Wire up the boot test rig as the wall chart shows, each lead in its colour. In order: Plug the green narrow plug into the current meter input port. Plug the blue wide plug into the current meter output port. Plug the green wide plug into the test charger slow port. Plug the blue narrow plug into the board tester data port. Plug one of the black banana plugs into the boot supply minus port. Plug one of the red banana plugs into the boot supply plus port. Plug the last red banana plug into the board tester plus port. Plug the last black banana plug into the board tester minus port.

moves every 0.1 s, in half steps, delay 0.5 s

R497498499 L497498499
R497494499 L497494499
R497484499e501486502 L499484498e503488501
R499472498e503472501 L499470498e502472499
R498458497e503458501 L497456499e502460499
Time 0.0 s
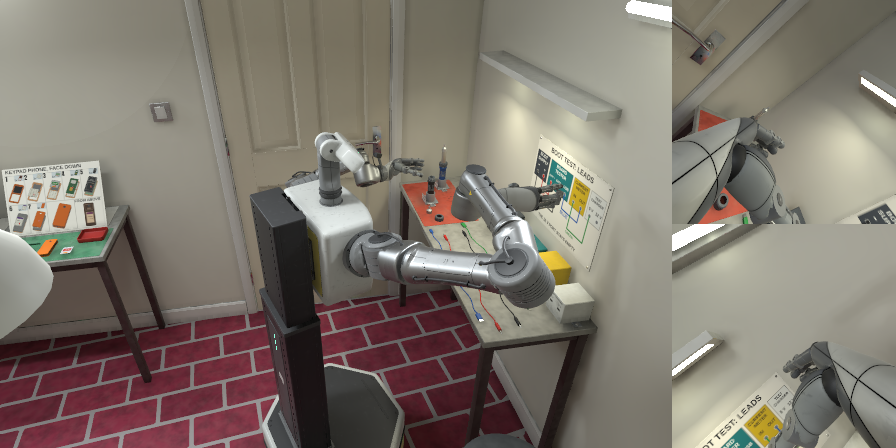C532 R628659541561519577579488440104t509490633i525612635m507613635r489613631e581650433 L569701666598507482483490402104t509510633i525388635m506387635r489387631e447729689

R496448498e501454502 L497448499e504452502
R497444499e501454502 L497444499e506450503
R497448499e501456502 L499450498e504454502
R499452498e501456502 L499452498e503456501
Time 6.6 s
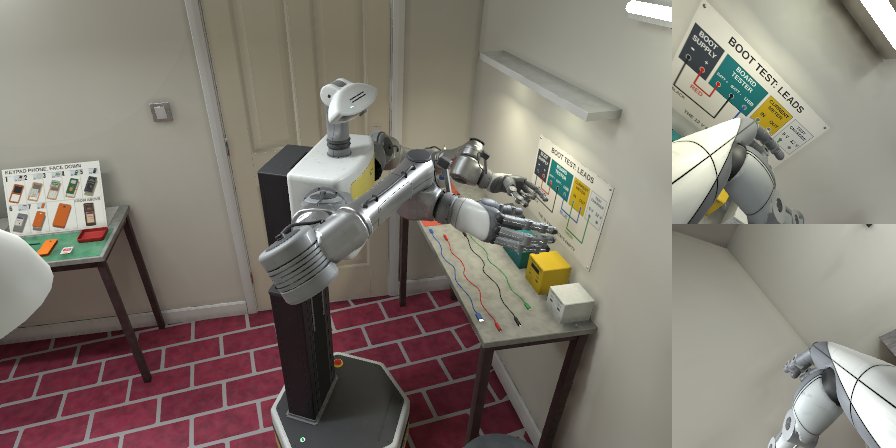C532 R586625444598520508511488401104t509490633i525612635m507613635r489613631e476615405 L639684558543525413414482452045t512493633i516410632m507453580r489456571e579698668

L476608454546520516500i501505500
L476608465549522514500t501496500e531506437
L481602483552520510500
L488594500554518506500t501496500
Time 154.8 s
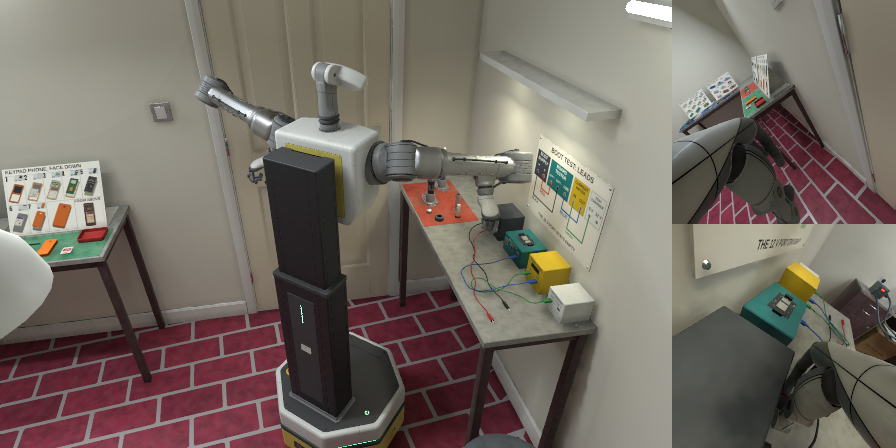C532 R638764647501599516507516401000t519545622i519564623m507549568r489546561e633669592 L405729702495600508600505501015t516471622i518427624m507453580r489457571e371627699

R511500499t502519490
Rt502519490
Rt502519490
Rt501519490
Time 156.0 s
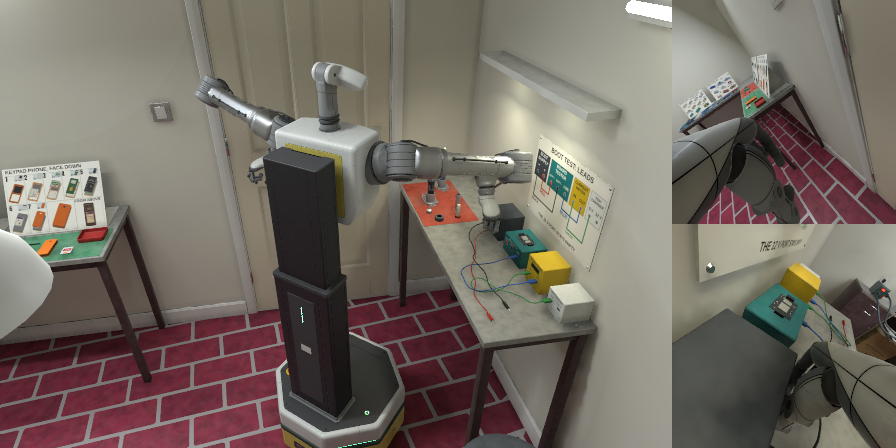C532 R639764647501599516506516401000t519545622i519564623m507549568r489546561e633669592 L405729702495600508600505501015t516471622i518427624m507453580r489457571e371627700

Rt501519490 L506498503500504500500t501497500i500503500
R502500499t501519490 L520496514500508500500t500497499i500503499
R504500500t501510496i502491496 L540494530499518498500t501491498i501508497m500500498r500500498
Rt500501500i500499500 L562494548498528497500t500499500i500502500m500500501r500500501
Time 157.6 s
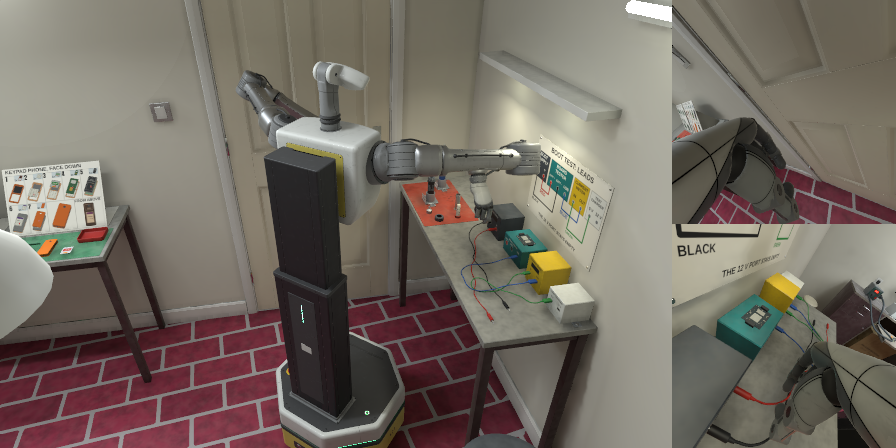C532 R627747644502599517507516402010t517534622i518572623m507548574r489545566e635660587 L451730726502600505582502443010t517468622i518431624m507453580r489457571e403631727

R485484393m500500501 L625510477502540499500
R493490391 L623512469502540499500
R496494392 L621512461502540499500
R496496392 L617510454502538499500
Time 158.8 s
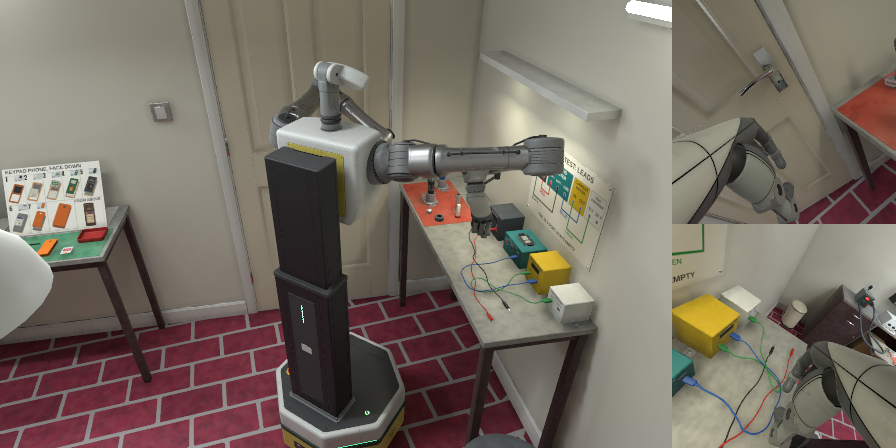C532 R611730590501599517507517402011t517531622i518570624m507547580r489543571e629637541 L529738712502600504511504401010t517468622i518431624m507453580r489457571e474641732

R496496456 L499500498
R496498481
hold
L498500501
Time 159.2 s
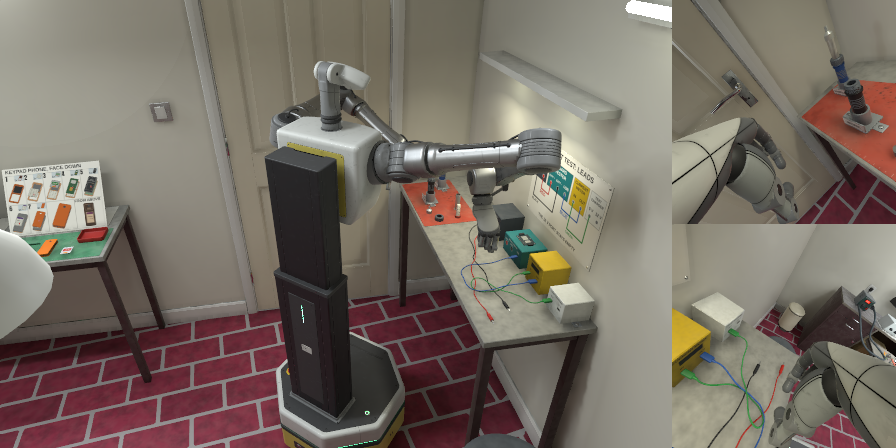C532 R611730568501599517507516402011t517531622i518570624m507547580r489543571e617624523 L543739702502600506493506400010t517468622i518431624m507453580r489457571e489643726

hold
B500500499
B500499493
R497498499 B499498485
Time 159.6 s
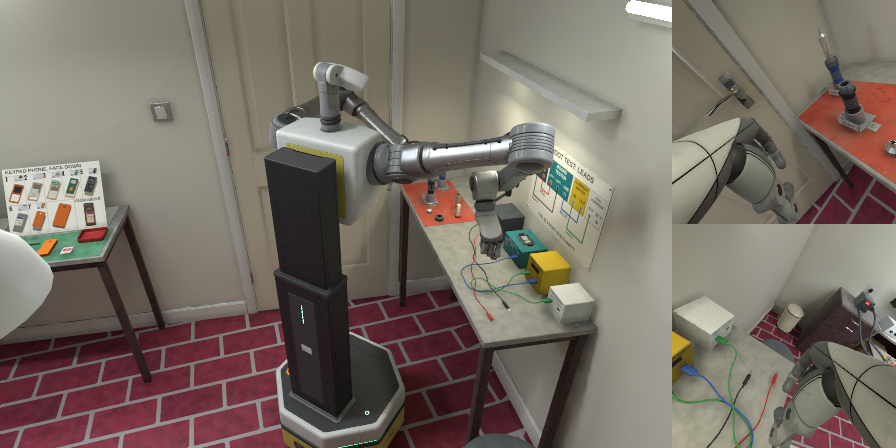C532 R610729560501599516507516402011t517531622i518570624m507547580r489543571e609619517 L543739701502600505492505400010t517468622i518431624m507453580r489457571e491644725

B499497476
B499497467
B499496459
B498495452
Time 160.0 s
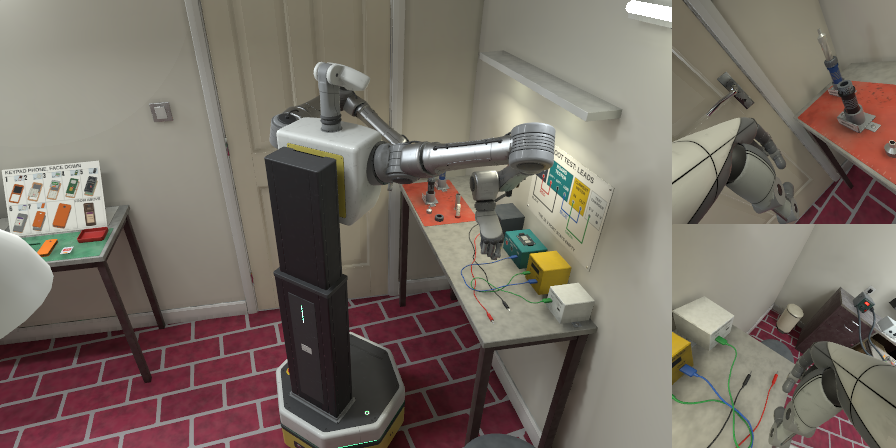C532 R610729560501599516506516401011t517531622i518570624m507547580r489543571e609619517 L544740701502600505491505401010t517468622i518431624m507453580r489457571e491644725

B498493445
B497493439
B497492432
B497492427
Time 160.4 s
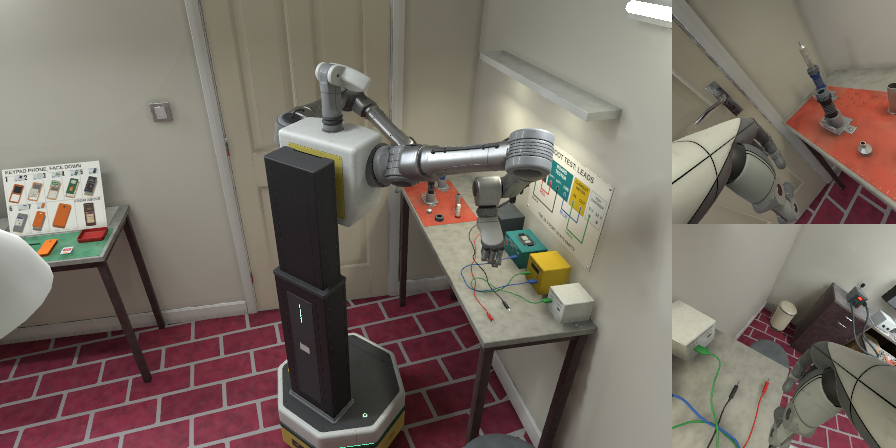C532 R609729549502599516498516401011t517531622i518570624m507547580r489543571e605619508 L553740695503600505484505401010t517468622i518431624m507453580r489457571e500644723

B497491423
B496491420
B496491417
B496491415
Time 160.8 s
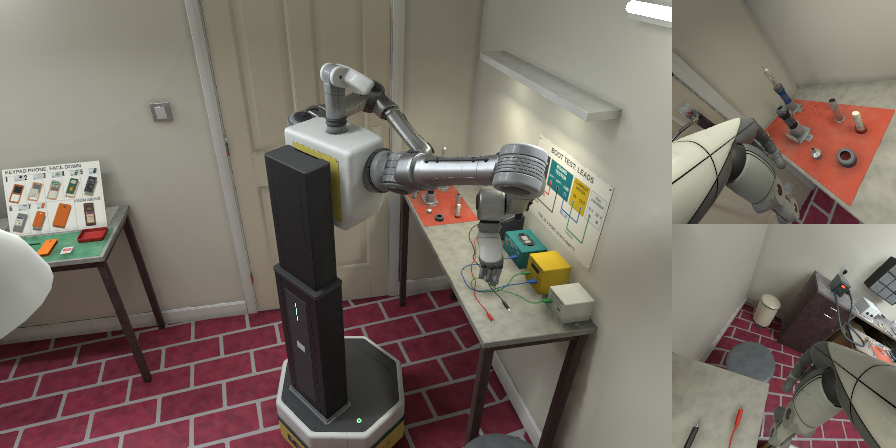C532 R602729526505599515482516403011t517531622i518570624m507547580r489543571e592619487 L571740679503600504468505405010t517468622i518431624m507453580r489457571e522644716

L496498500499500498500 B497491414
B496491413
B496491415
B496490417
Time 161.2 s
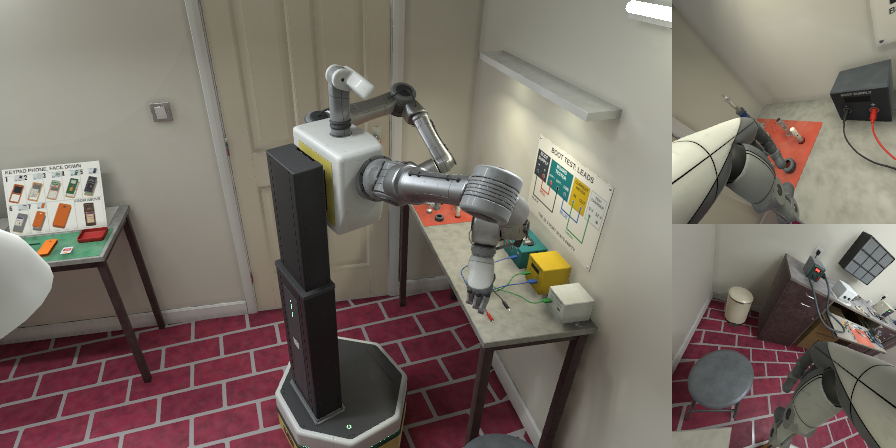C532 R586729496508599514461516409011t517531622i518570624m507547580r489543571e569619461 L591740652504600504447505415010t517468622i518431624m507453580r489457571e551644700

B497491418
B497491422
B497492427
B497492432
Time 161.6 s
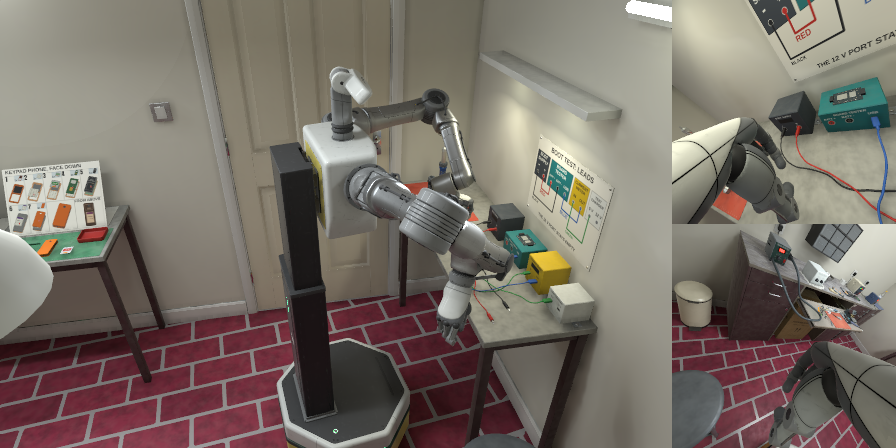C532 R562729469511599511439516422011t517531622i518570624m507547580r489543571e536619439 L605740619505600502428505431010t517468622i518431624m507453580r489457571e578644675

B497493437
B498494443
B498495450
B498495457
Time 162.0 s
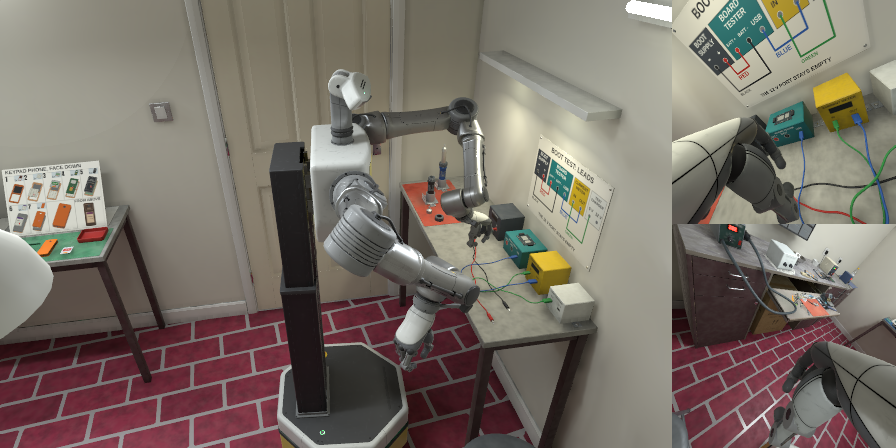C532 R534729449514599508423516438011t517531622i518570624m507547580r489543571e501619426 L611740585506600501414505450010t517468622i518431624m507453580r489457571e598644646

B499496465
B499497473
B499498482
B500499491
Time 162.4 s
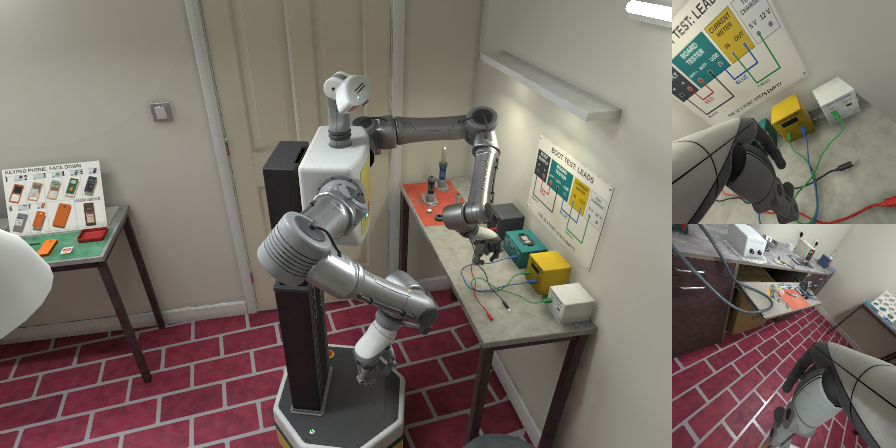C532 R509729439515599506413516453011t517531622i518570624m507547580r489543571e472619422 L609740559506600500406505466010t517468622i518431624m507453580r489457571e608644620

hold
hold
hold
hold
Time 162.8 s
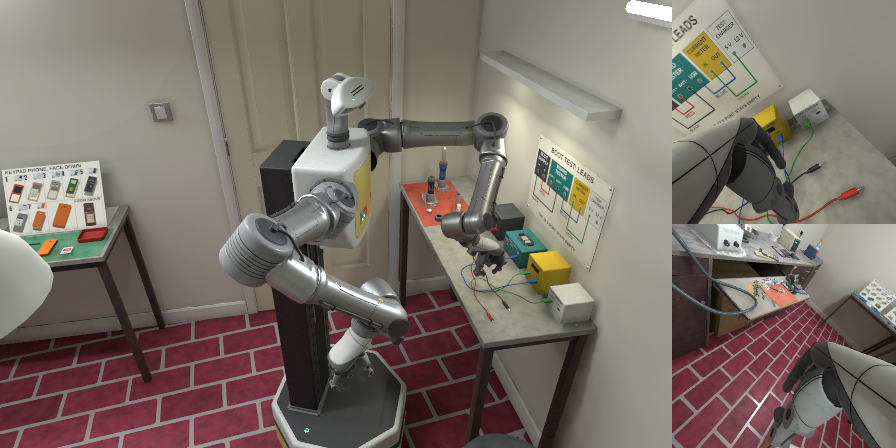C532 R496729436516599504409516461011t517531622i518570624m507547580r489543571e456619422 L607740546506600499403505475010t517468622i518431624m507453580r489457571e612644605

hold
hold
hold
L499500503
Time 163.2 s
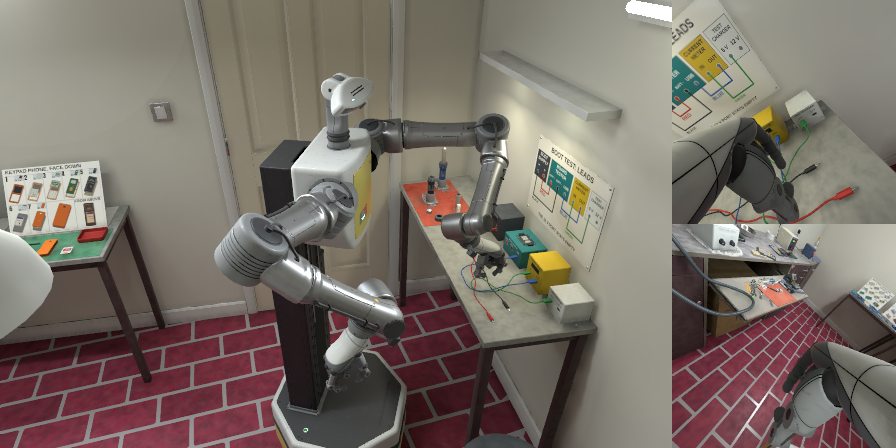C532 R495729436515599504409516462011t517531622i518570624m507547580r489543571e453619423 L607740545506600499403505476010t517468622i518431624m507453580r489457571e612644602

L500512500
L500526496
L499546489
L500560484500502500500
L500568484
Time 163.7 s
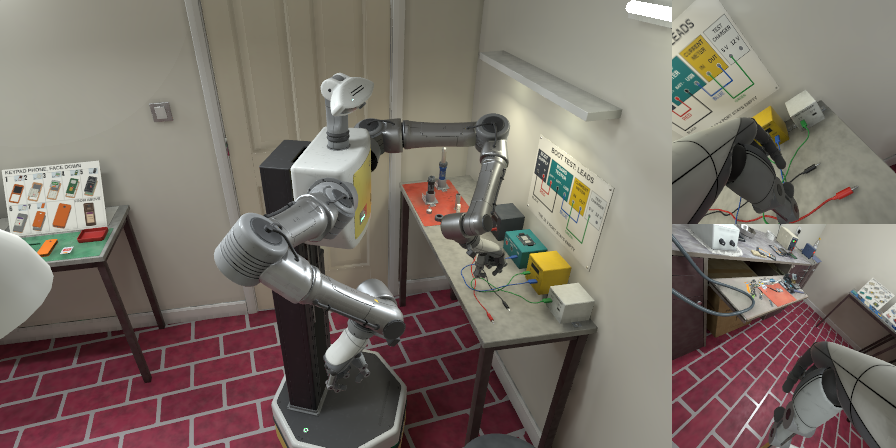C532 R495729436516599504409516462011t517531622i518570624m507547580r489543571e453619423 L607740544506600499403505476010t517468622i518431624m507453580r489457571e612644602

L500566484
L499552489
L498534492
L498516497499502498500
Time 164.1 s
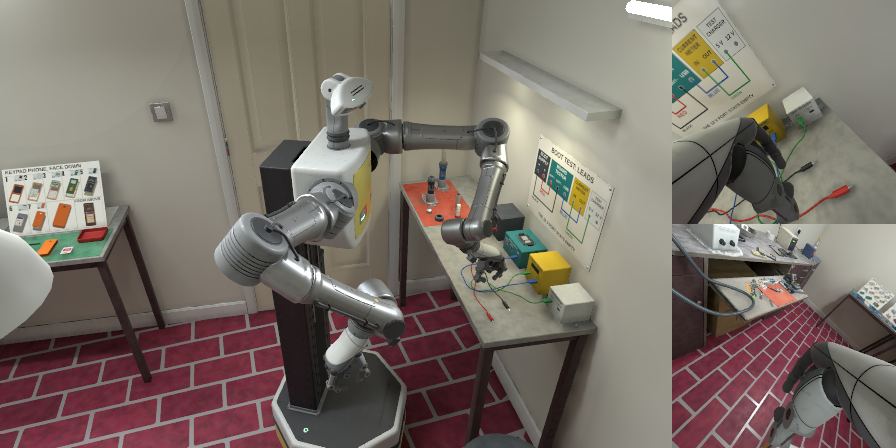C532 R495729436516599504409516462011t517531622i518570624m507547580r489543571e453619423 L607745543505600499403505476010t517468622i518431624m507453580r489457571e612648600

hold
L499500503
hold
hold
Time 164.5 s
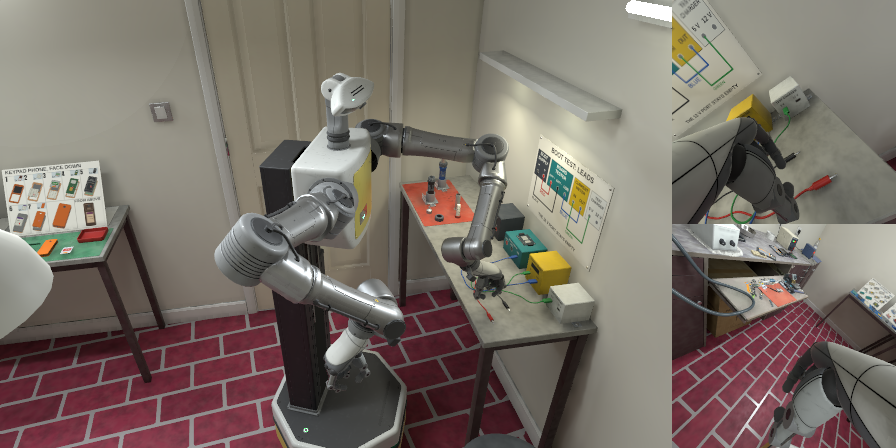C532 R495729436515599504409516462011t517531622i518570624m507547580r489543571e453619423 L607759540505600500403505476010t517468622i518431624m507453580r489457571e610658595

hold
L498508497
L501522490
L503536485500502500500
L504540482
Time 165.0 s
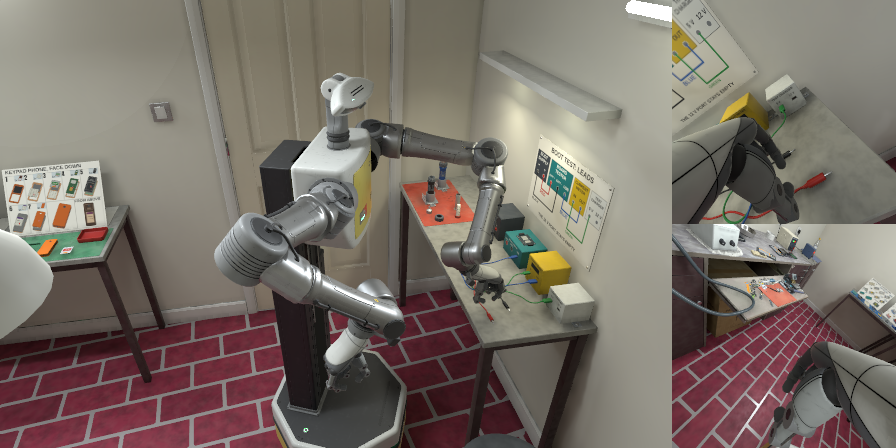C532 R495729436515599504409516462011t517531622i518570624m507547580r489543571e453619423 L607761539506600499403506477010t517468622i518431624m507453580r489457571e610660594

L501538486498502501500
L501532493
L501524497
L498518501
L499510503
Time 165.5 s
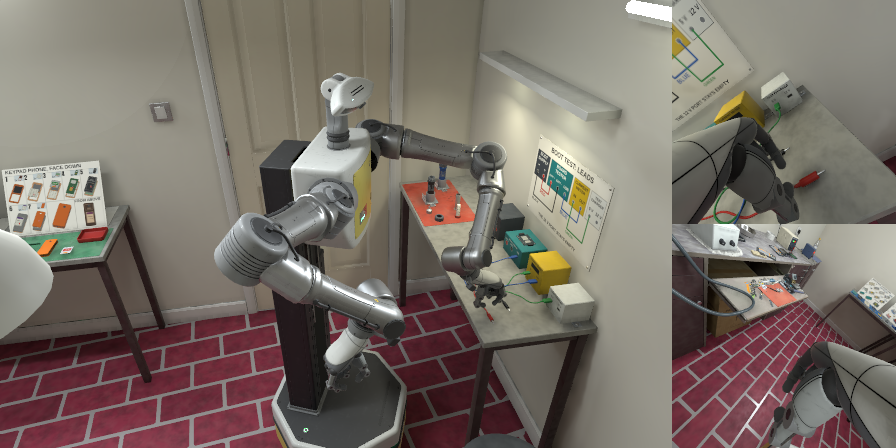C532 R495729436516599504409516462011t517531622i518570624m507547580r489543571e453619423 L608766537506600500403505478010t517468622i518431624m507453580r489457571e609664592

Lt500499500i500502500
Lt500497501i500504501
hold
Li500505500
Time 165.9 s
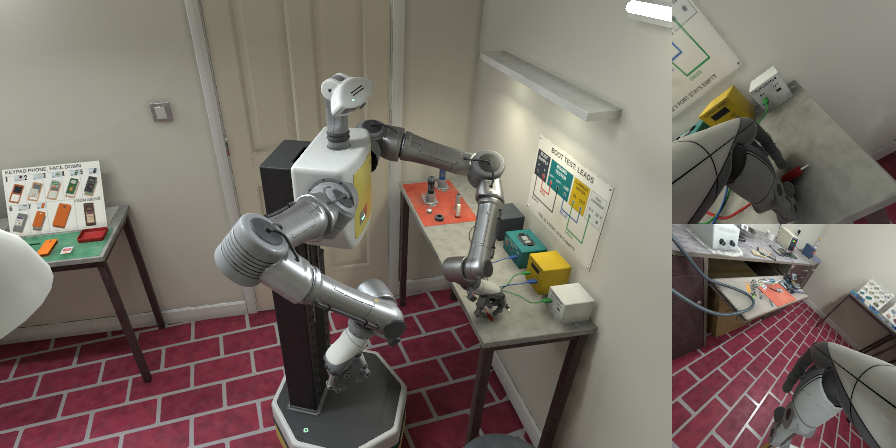C532 R495729436515599504409516462011t517531622i518570624m507547580r489543571e453619423 L608773534505600499402505479010t517468622i518431624m507453580r489457571e607669590

Lt501496500i501505500
Lt501496500i501505500
Li501505500
Lt500496500i500505500
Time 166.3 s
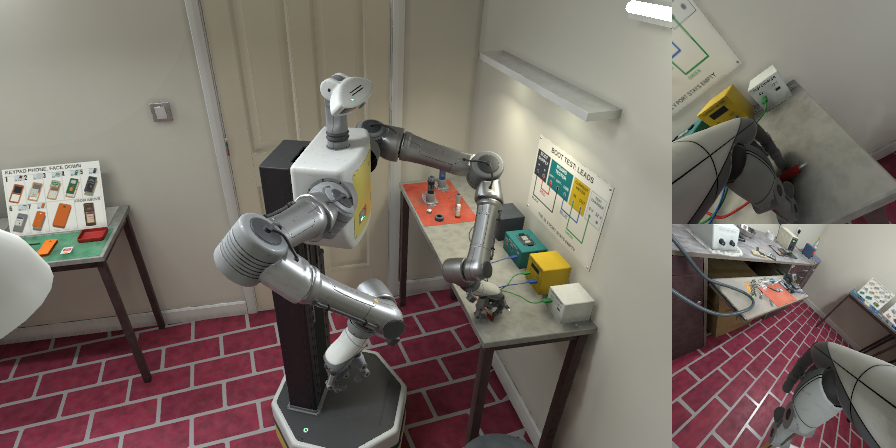C532 R495729436516599504409516462011t517531622i518570624m507547580r489543571e453619423 L608774534505600499402505479009t517468621i518431623m507453580r489457571e607670590

hold
Lt500496500
Lt500499501i500504501
Li500501500
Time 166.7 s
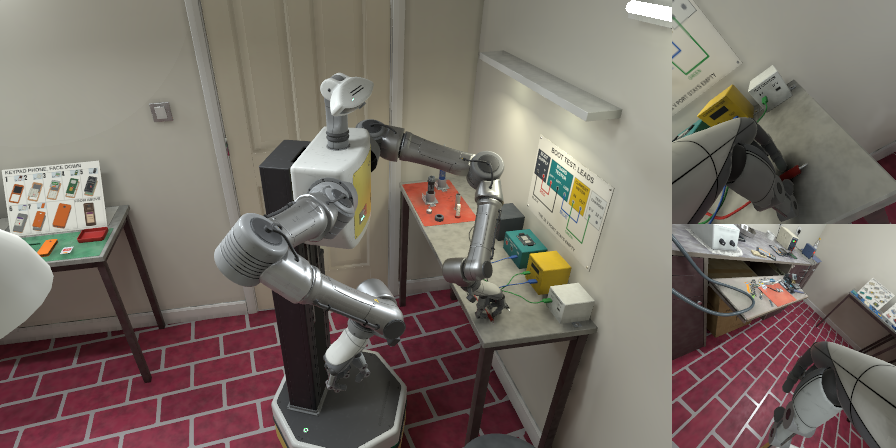C532 R495729436516599504409516462011t517531622i518570624m507547580r489543571e453619423 L608773534506600499402505478004t517464622i519435623m507453580r489457571e607670590

Lt500498499i501504498m500500499r500500499
Lt500495498i501507497m500500496r500500497
Lt500494498i501508497
Lt500495499i501507498m500500497r500500497
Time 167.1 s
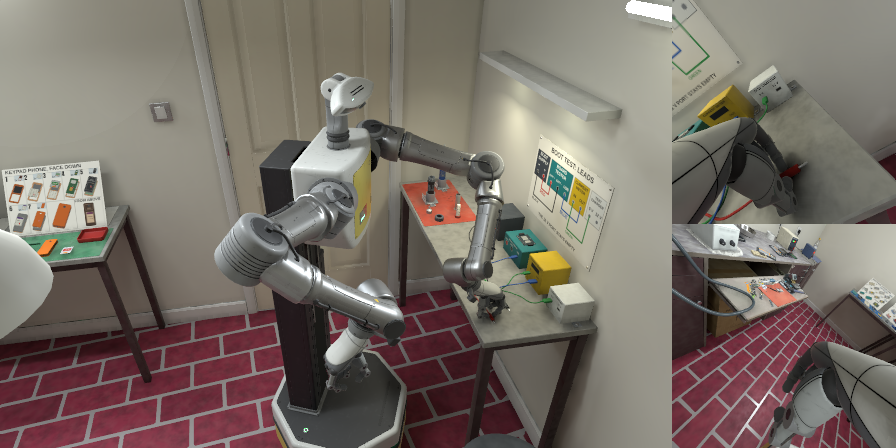C532 R495729436516599504409516462011t517531622i518570624m507547580r489543571e453619423 L609773534506600499403505478000t518461622i519436623m507453580r489457571e607670590

Lt500495498m500500497r500500497
Lt500495498m500500497r500500497
hold
Lt500492498i501508497m500500497r500499497
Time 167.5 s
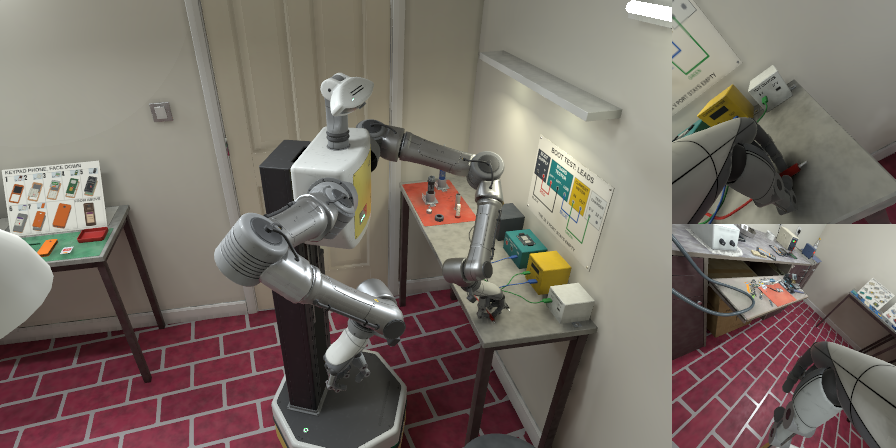C532 R495729436516599504409516462011t517531622i518570624m507547580r489543571e453619423 L609774534506600499403505478000t518460621i519437623m507453579r489456570e607670590

Lt501486495i503514493m500500497
Lt502482493i504518491m500500497r500499497
Lt501482492m500499497r500499498
L497502502t501483493i503518491r500499498
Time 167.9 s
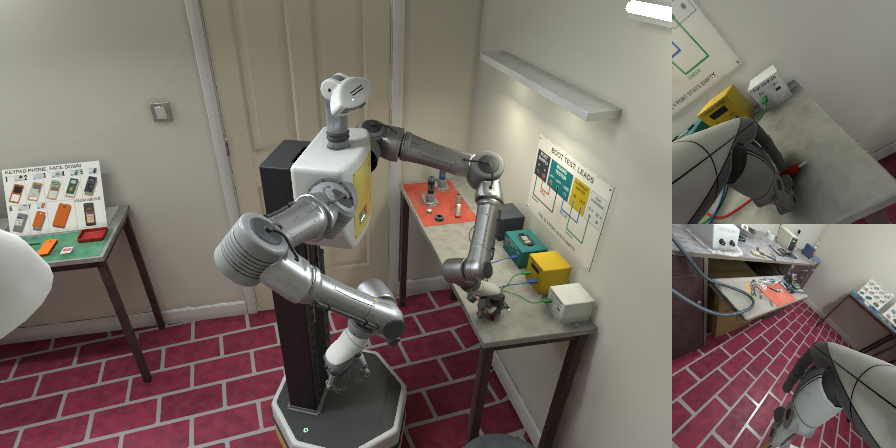C532 R495729436516599504409516462011t517531622i518570624m507547580r489543571e453619423 L609774534506600499402505478000t518460621i519438622m507453574r489456566e607670590

L497492502t501483493m500499498r500499498
L498482504t501483493r500499498
L499468510500496500500t502482492
L500460521500490500500t501482492i502517490
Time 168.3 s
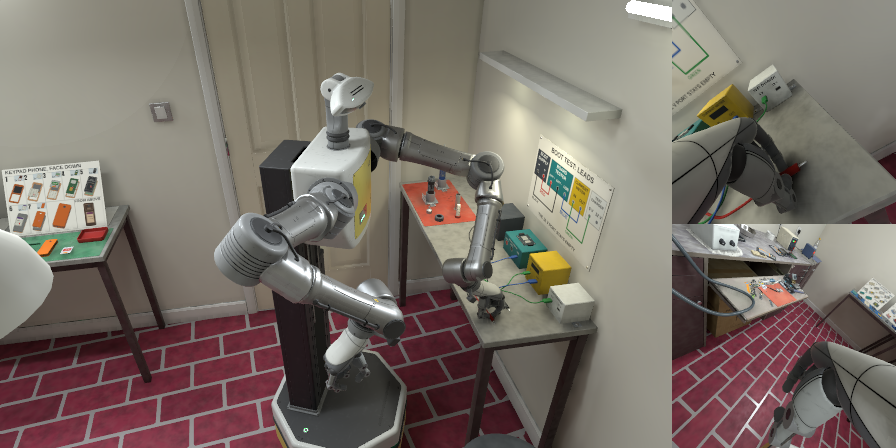C532 R495729436516599504409516462011t517531622i518570624m507547580r489543571e453619423 L608774534506600499402505478000t518458621i519438622m507453570r489455563e607670590

L503458546500476500500t502482492
L509460573500462500500t501482492
L511462588500454500500t502482492
L512464594502450499500t502482492
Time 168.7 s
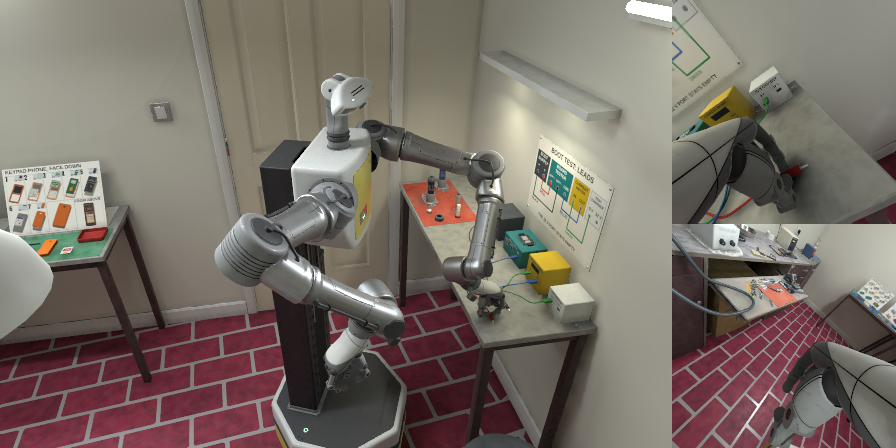C532 R495729436515599504409516462011t517531622i518570624m507547580r489543571e453619423 L608772534505600499403505478000t518458621i521439623m507452568r489454560e607669590

L511466597502448499500t502482492
L511468597500448500500t502482492
L511472597501448502500t502482492
L512478599503448501500t502482492
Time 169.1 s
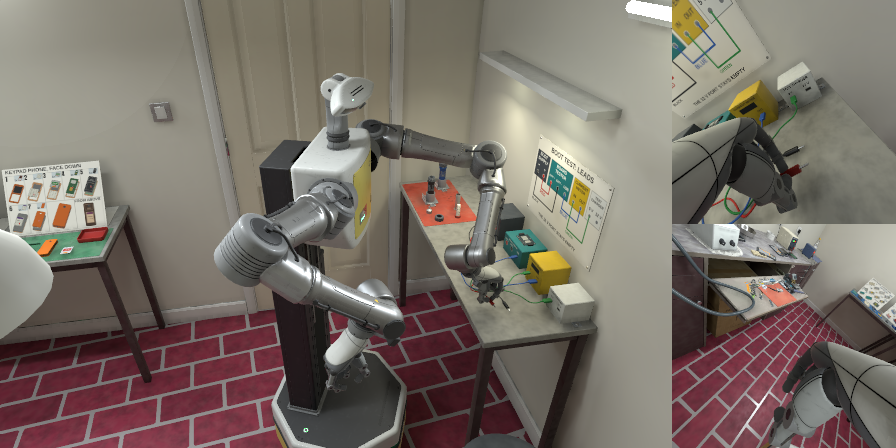C532 R495729436516599504409516462011t517531622i518570624m507547580r489543571e453619423 L610763545506600499409505459000t518458621i520439623m507452568r489454560e610664597

L512488599503448501500t502482492
L512494599500448500500t502482492
L512502599500448500500t502482492
L512508599500450500500t502482492
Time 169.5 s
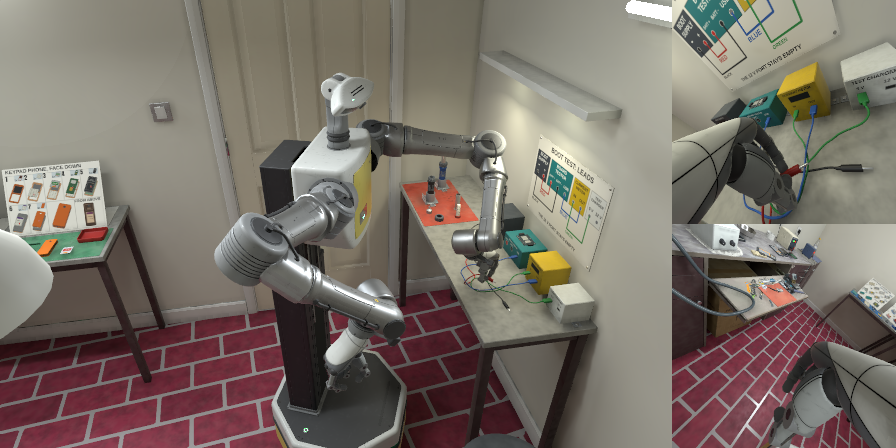C532 R495729436516599504409516462011t517531622i518570624m507547580r489543571e453619423 L612756565506600501430505429000t518458621i519439623m507452568r489454560e613661611

L513514601500450500500t502482492
L513518601500450500500t502482492
L511520597503452501500t502482492
L510520591503454501500t502482492
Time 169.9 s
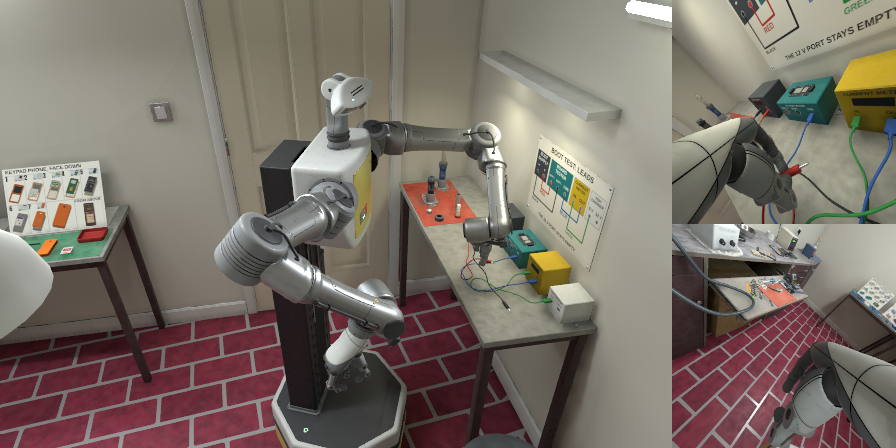C532 R495729436516599504409516462011t517531622i518570624m507547580r489543571e453619423 L615754585505600503460505408000t518458621i519439623m507452568r489454560e613660627

L508516571500464500500t502482492
L506510552500476500500t502482492
L501504527500488500500t502482492
Lt502482492
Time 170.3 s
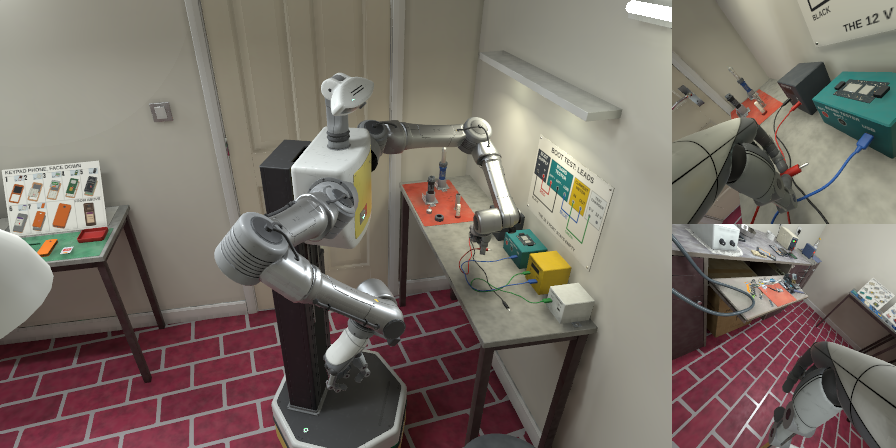C532 R495729436516599504409516462011t517531622i518570624m507547580r489543571e453619423 L618757605503600505496505400000t518458621i519439623m507452568r489454560e610661644

L498498501t502482492
Lt502482492
Lt502482492
L501500502t502482492
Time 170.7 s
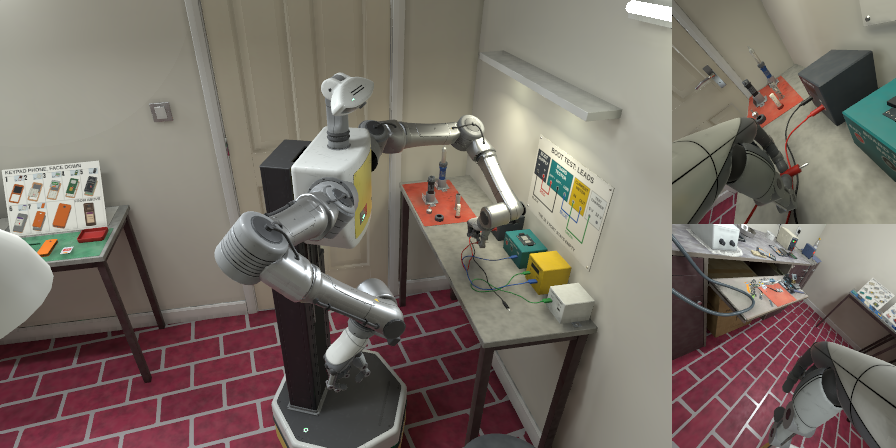C532 R495729436516599504409516462011t517531622i518570624m507547580r489543571e453619423 L620760619502600506519505402000t518458621i519439623m507452568r489454560e606663655

L509502504499498498500t502482492
L521504504t502482492
L532508505501498497500t502482492
L540510505501498497500t502482492
L542510506500498496500t502482492
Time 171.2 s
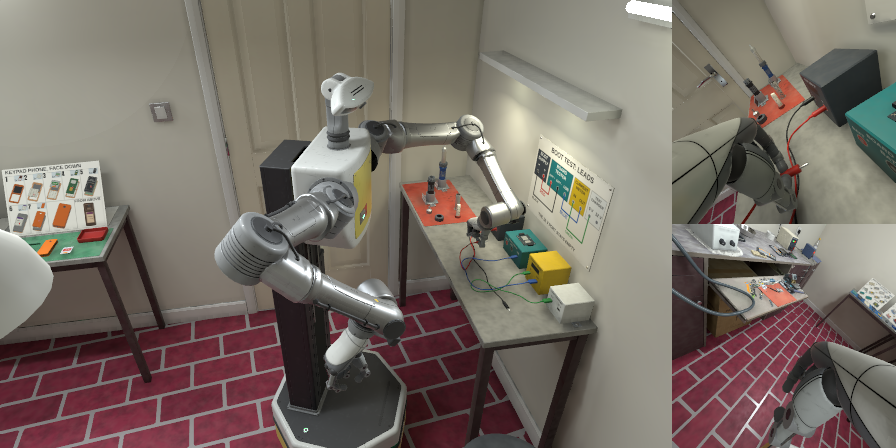C532 R495729436515599504409516462011t517531622i518570624m507547580r489543571e453619423 L620760619502600506520505402000t518458621i519439623m507452568r489454560e606663656

L542508506500498496500t502482492
L538508506500498496500t502482492
L531506506t502482492
L516504505499498498500t502482492
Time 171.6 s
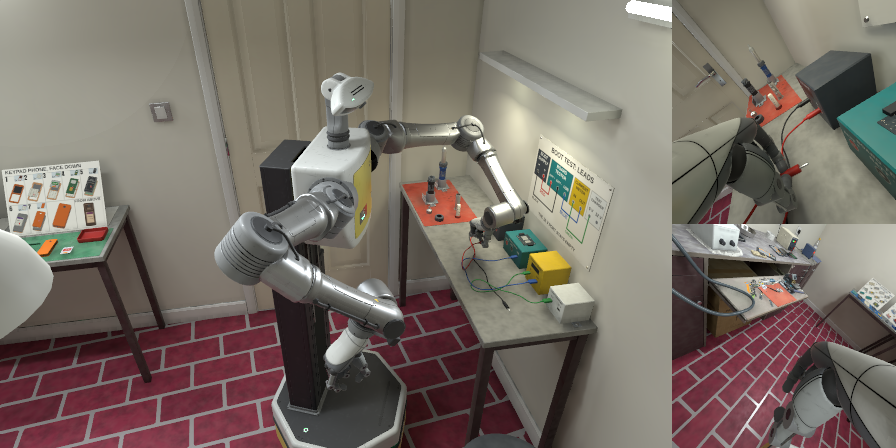C532 R495729436516599504409516462011t517531622i518570624m507547580r489543571e453619423 L624762619503600506521505402000t518458621i519439623m507452568r489454560e606664655

Lt502482491
Lt502482491
L498498501t502482492
Lt502482492
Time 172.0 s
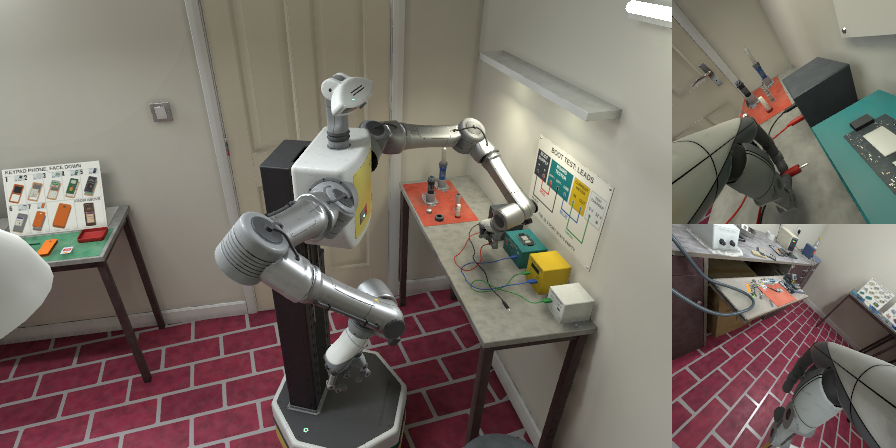C532 R495729436515599504409516462011t517531622i518570624m507547580r489543571e453619423 L633764620504600506523505403000t518458621i519439623m507452568r489454560e607665652

L503498501t502482492
L505500502t502482492
L508500502t502482491
L506500503t502482491
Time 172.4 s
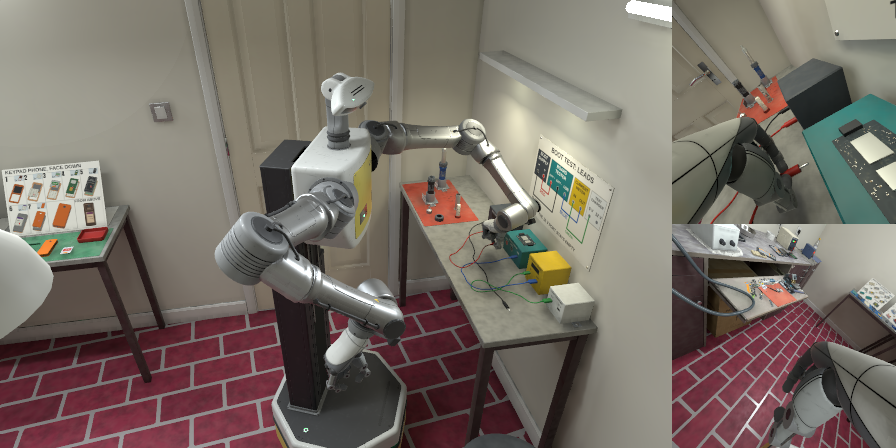C532 R495729436515599504409516462011t517531622i518570624m507547580r489543571e453619423 L635764620505600506524504403000t518458621i519439623m507452568r489454560e607666652

L506498503t502482491
L505498504t502482492
L506498503t502482492
L506498503t502482492
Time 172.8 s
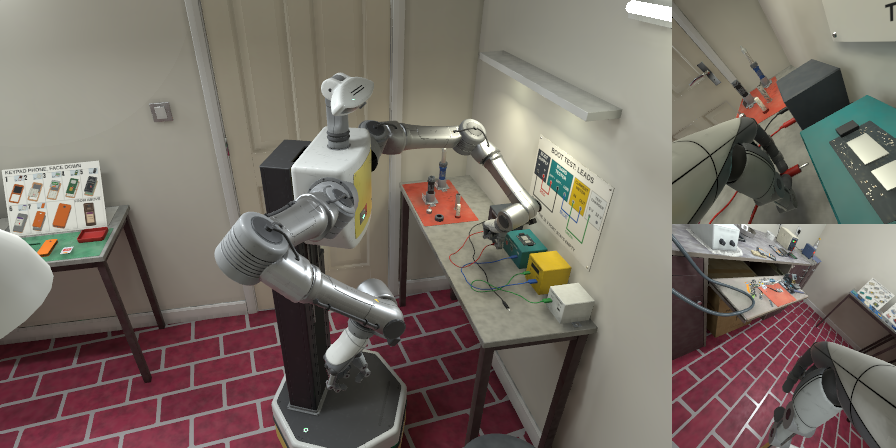C532 R495729436515599504409516462011t517531622i518570624m507547580r489543571e453619423 L636765620505600506524505403000t518458621i519439623m507452568r489454560e607666652

L508498502t502482491
L506498503t502482491
L506500503t502482491
L508500502t502482492
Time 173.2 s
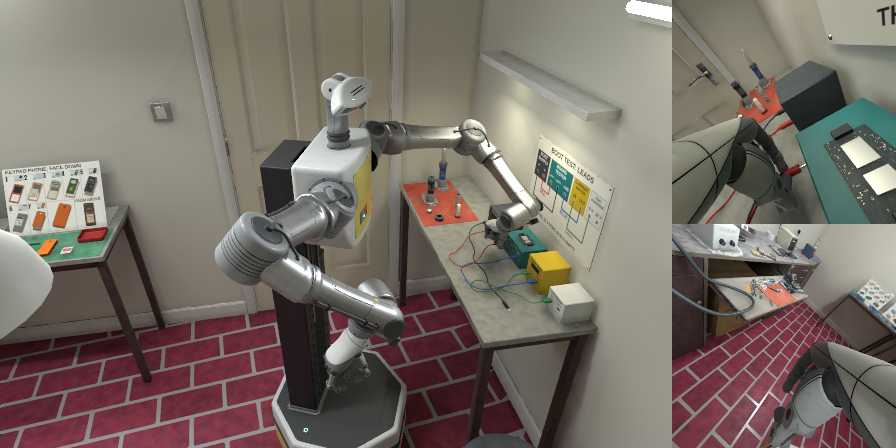C532 R495729436515599504409516462011t517531622i518570624m507547580r489543571e453619423 L638764621505600506524504403000t518458621i519439623m507452568r489454560e607666651

L510500501
L511498503
L508500502
L511498503
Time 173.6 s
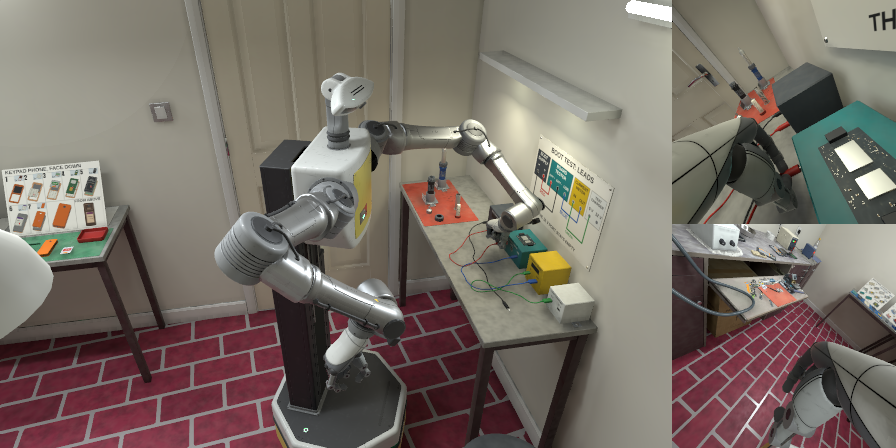C532 R495729436516599504409516462011t517531622i518570624m507547580r489543571e453619423 L639764621505600506524505403000t518458621i519439623m507452568r489454560e607666651

L511498503
L512498505
L512502505
L511502503
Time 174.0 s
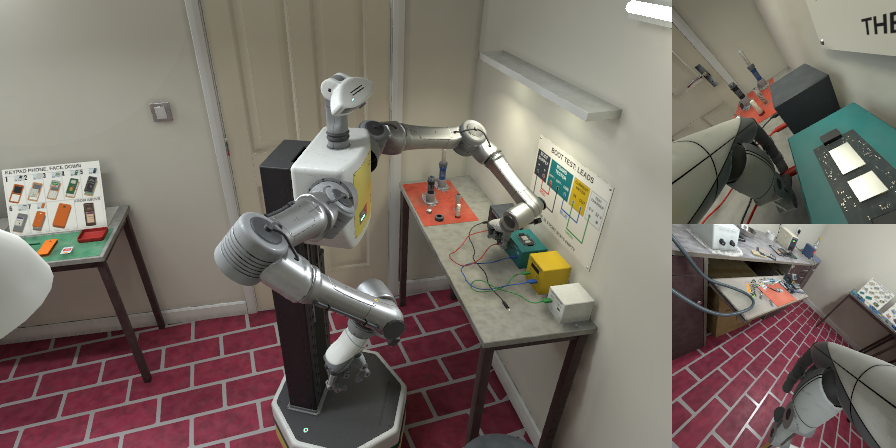C532 R495729436516599504409516462011t517531622i518570624m507547580r489543571e453619423 L641764621505600506524505403000t518458621i519439623m507452568r489454560e608666650

L510500501
L507498501
hold
L508498502
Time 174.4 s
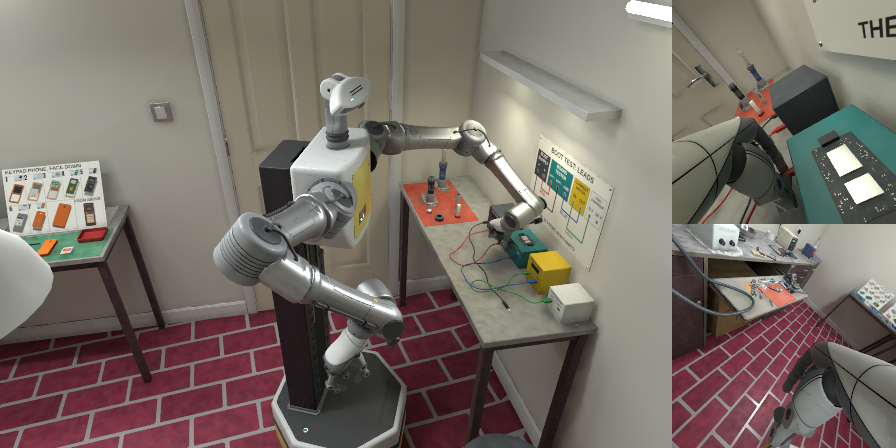C532 R494729436516599504409516462011t517531622i518570624m507547580r489543571e453619423 L641764621505600506524505403000t518458621i519439623m507452568r489454560e608666650

hold
hold
L501500502
L494500501
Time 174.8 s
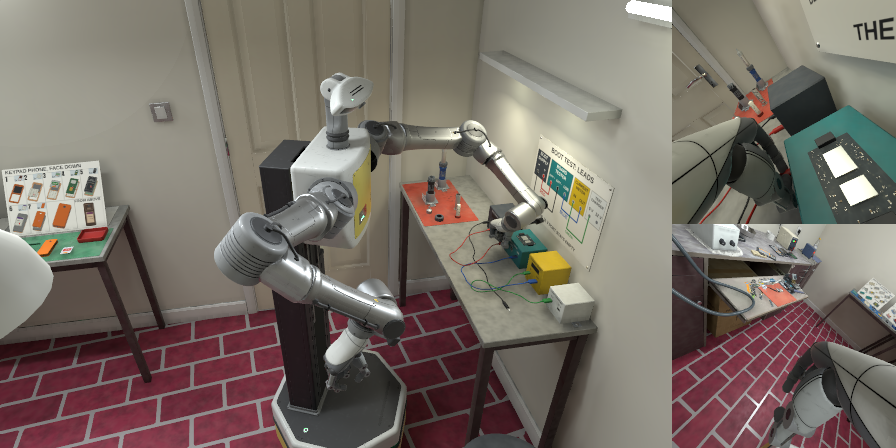C532 R495729436516599504409516462011t517531622i518570624m507547580r489543571e453619423 L642764621505600506524505403000t518458621i519439623m507452568r489454560e608666649

L494500501
hold
L496498500
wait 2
L500500500
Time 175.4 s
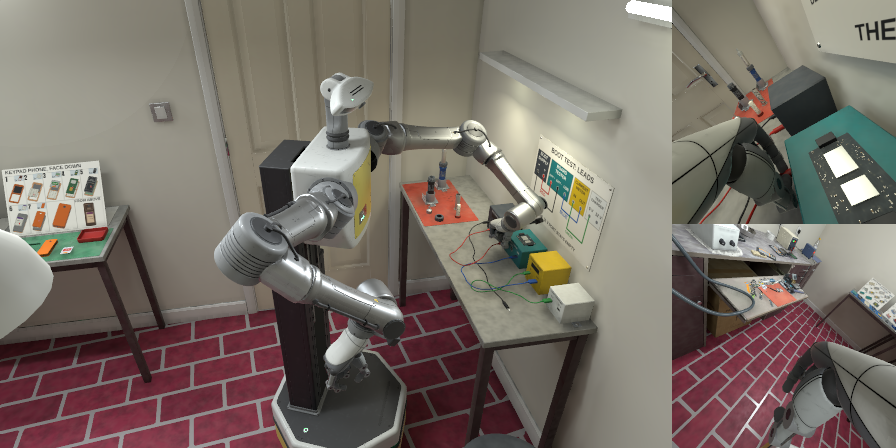C532 R495729436515599504409516462011t517531622i518570624m507547580r489543571e453619423 L642764621505600506524505403000t518458621i519439623m507452568r489454560e608666650

L503500501t502486494i502513493
Lt501495498i501505498
Lt500501500i501500500
Li500499500
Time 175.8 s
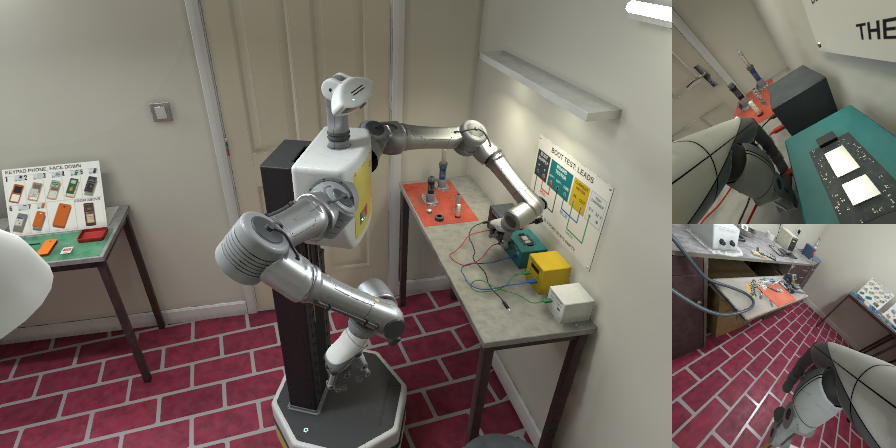C532 R495729436515599504409516462011t517531622i518570624m507547580r489543571e453619423 L642764621505600506524504403000t518458621i519439623m507452568r489454560e608666650

L501500502t500501500
Lt500501500i500500499
Lt500503500i500498499
Lt499508500i500494500m500501504r500501503
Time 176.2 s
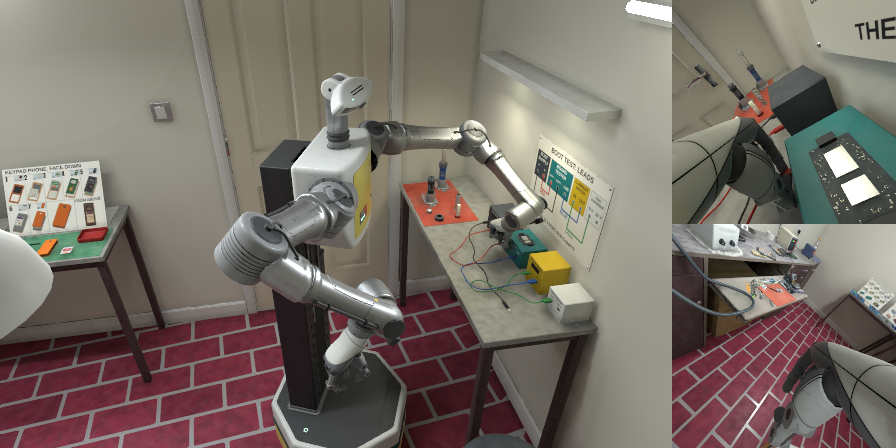C532 R495729436516599504409516462011t517531622i518570624m507547580r489543571e453619423 L642764621505600506524505403000t518459621i519439623m507452568r489454560e608666650

Li499492500m500501507r500503506
Li499495501m500502508r500503507
L497496502m500500507r500502507
L494484501t500501501m499500505r500500505
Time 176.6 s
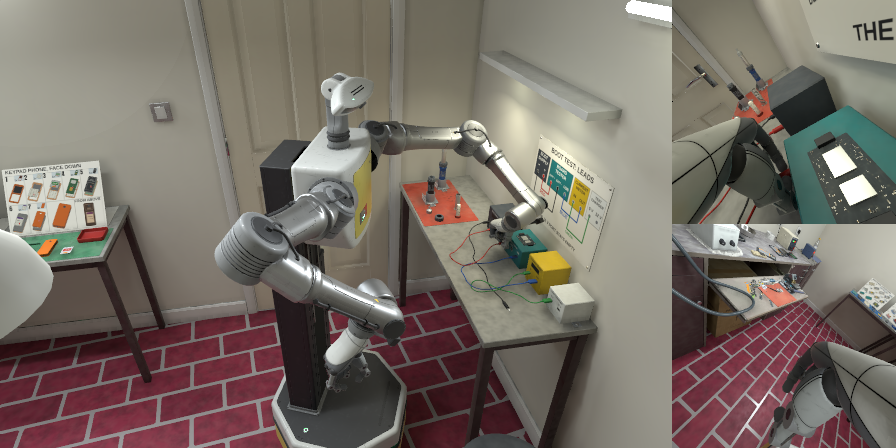C532 R495729436515599504409516462011t517531622i518570624m507547580r489543571e453619423 L642764621505600506524504403000t518461622i519436623m507452568r489454560e608666650

L489470497500502500500t500500501i500501500m499499504r500500504
L481460479500514500500t500499500i500502499m500500502
L473458456500528500500t500495499i500506498m500500498r500499499
L471468436501540502500t500499500i500501500m500500501r500500501
